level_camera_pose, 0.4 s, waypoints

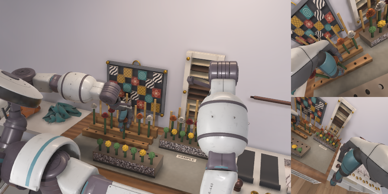R 274 490 995, 0 100 0, 36 0 93, 119, tips 21 -14 152, 30 130 154, 6 130 155. L -75 736 1393, 0 100 0, -37 0 -93, 29, tips 22 -32 153, 34 -81 155, 9 -82 154. Base. Camera 860, 2 38 93, 100 -5 0
R568623499500600500536500593119t500500500i500500500m500500500 L481684598500600500463500407029t500500500i500500500m500500500 B500500500

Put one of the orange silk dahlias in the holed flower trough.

L481684598500600500463500407015t500495500i500510500m500508500
